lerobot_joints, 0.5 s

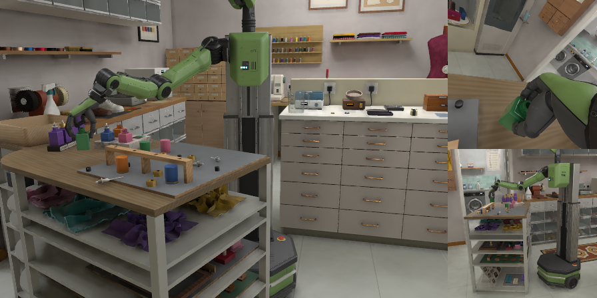R joints 48 40 51 -78 44, 585 -610 992, 0 -1 -100, 35 -94 1, 39, tips 15 20 124, 24 75 125, 6 74 125, -10 43 56. Torso joints 748. Base. Camera 1911 -34 1260, -97 -5 -24, -5 100 -2
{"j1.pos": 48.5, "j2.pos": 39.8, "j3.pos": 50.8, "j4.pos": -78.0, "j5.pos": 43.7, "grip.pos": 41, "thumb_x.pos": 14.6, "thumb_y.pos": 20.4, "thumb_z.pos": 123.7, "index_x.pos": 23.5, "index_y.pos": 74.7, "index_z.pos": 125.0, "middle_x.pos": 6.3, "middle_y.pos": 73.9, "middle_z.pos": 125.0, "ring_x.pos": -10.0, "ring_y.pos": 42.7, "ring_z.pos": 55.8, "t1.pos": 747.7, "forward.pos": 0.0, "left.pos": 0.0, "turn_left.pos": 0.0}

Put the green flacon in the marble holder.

{"j1.pos": 55.7, "j2.pos": 41.8, "j3.pos": 56.5, "j4.pos": -88.7, "j5.pos": 38.5, "grip.pos": 25, "thumb_x.pos": 16.0, "thumb_y.pos": 38.5, "thumb_z.pos": 119.6, "index_x.pos": 22.5, "index_y.pos": 63.5, "index_z.pos": 123.0, "middle_x.pos": 5.5, "middle_y.pos": 64.7, "middle_z.pos": 122.5, "ring_x.pos": -9.9, "ring_y.pos": 42.0, "ring_z.pos": 56.2, "t1.pos": 747.7, "forward.pos": 0.1, "left.pos": 0.0, "turn_left.pos": 0.0}
